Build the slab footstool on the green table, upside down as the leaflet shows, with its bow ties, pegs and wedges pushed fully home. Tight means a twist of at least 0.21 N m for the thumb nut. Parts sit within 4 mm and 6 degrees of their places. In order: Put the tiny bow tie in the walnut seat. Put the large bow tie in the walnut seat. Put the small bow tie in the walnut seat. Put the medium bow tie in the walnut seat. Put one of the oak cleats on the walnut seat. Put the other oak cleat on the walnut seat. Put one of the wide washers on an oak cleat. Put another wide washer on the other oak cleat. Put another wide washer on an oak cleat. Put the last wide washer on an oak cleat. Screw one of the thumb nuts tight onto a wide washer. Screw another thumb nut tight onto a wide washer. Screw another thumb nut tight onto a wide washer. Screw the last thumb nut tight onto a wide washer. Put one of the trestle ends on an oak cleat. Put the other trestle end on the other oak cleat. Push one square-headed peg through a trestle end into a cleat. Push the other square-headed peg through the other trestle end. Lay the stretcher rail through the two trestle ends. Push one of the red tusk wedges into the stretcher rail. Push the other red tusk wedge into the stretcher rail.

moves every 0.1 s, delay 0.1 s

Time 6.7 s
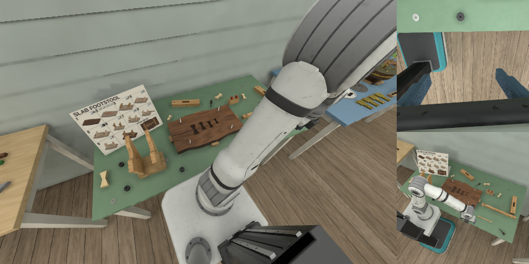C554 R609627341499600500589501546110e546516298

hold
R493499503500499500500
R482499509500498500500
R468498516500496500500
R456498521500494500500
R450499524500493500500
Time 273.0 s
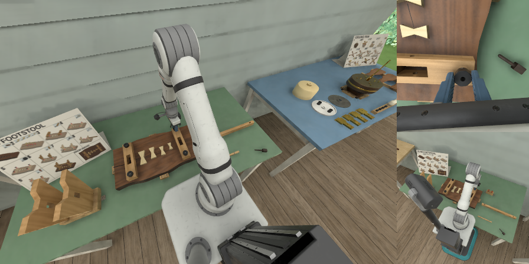C554 R463673381499600500468500595028e488535337

R500501500499558500500
R500501500499559500500
R500501500499559500500
R500501500499558501500
R500501500499558501500
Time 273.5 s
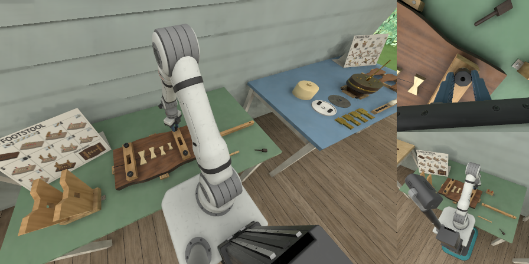C554 R463673381499600500567500574028e488535337

R500501500499558501500
R500501500499558501500
R500501500500558501500
R500501500500559501500
R500501500499559501500
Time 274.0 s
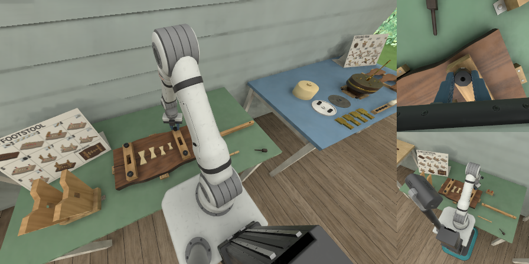C554 R463673381500600501597500476028e487535337

R500501500499558501500
R500501500500558501500
R500501500500558500500
R500501500500558500500
R500501500500558500500
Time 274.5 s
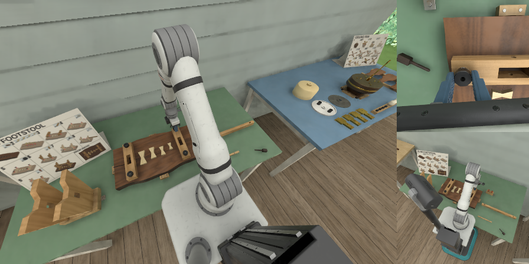C554 R463673381500600500527500404028e487535337

R500501500500558501500
R500501500500558501500
R500501500499555500500
R500501500499535500500
R500501500500513500500
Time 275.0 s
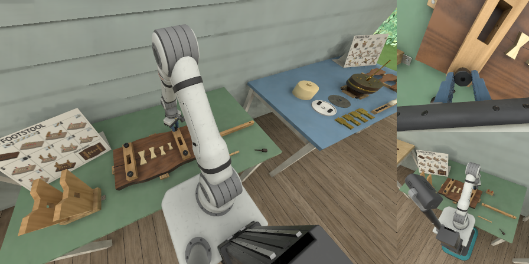C554 R463673381500600499439500421028e487535338

hold
hold
R500501500500500500510
R500501500500500500509
hold
hold
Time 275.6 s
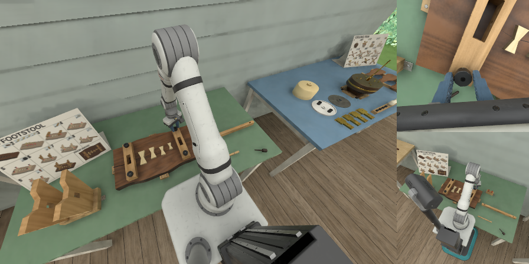C554 R463673381501600500437500422037e487536338

R500500499500497500500
R500500500500477500500
R500500500500455500500
R500499500500445500500
R500499500500443500500
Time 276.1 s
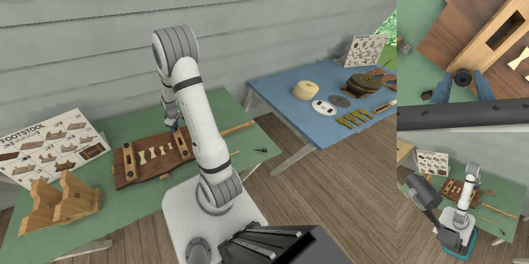C554 R463673381500600500486500401037e487536338

R500500500500443500500
R500500500500443500500
R500500500500443500500
R500500500501443500500
R500500500501443500500
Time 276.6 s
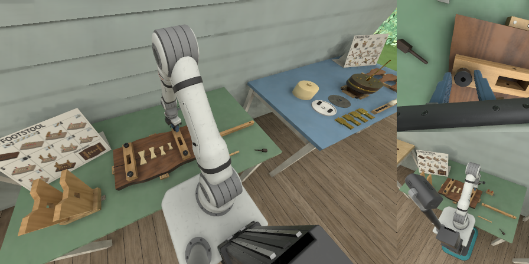C554 R463674381500600500580500440037e487535338

R500499500500443500500
R500499500500443500500
R500500500500443500500
R500500500500443500500
R500500500501443500500
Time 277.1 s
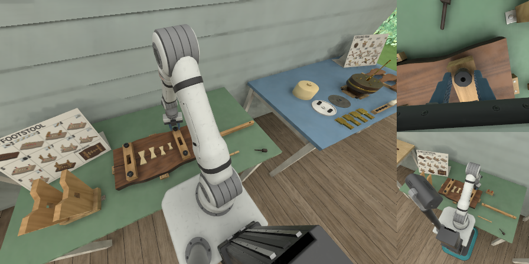C554 R463673381499600500592501540037e488535338

R500500500501443500500
R500500500501443499500
R500500500500443499500
R500500499500443500500
R500500500500443500500
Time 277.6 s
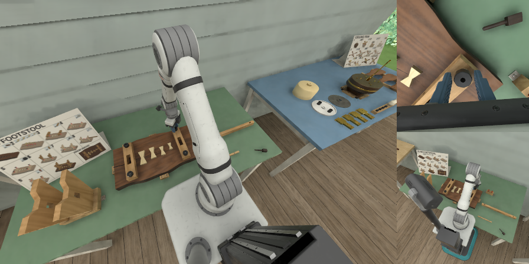C554 R463673381499600499510501599037e488535338

R501499500501443500500
R500500500501443500500
R500500499500443500500
R500500499500443500500
R500500500501443500500
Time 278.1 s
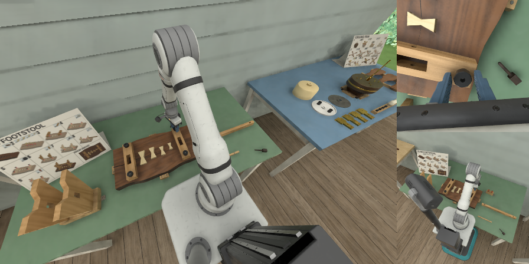C554 R463674381499600499418500558037e488536338

R501499500501443500500
R500499500500447500463
R500500500500467500500
R500500500500488500500
hold
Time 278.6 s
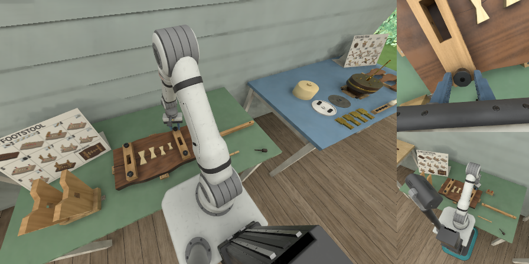C554 R463673381500600499401500490030e487536338

hold
hold
R500500500500504500500
R500500500500523500500
R500500500500545500500
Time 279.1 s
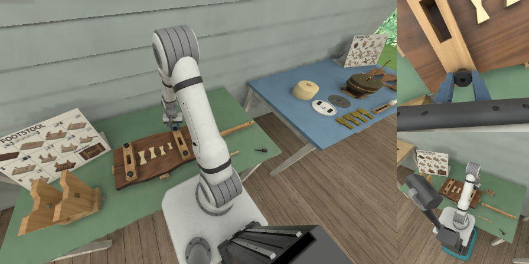C554 R463673381500600499400500504029e487536338

R500500500500555500500
R500500500500557500500
R500500500500557500500
R500500500499557500500
R500500500499557500500
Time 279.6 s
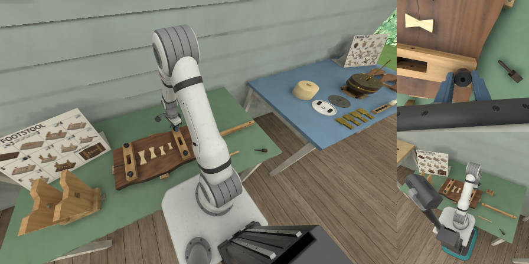C554 R463674381499600499453500588029e488536338

R500500500500557500500
R500500500500557500500
R500500500499557501500
R500500500499557501500
R500500500499557500500
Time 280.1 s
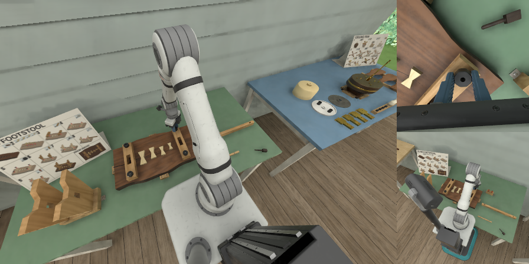C554 R463674381499600500553500585029e488535338

R500500500499557500500
R500500500499557501500
R500500500500557501500
R500500500500557501500
R500500500499558501500
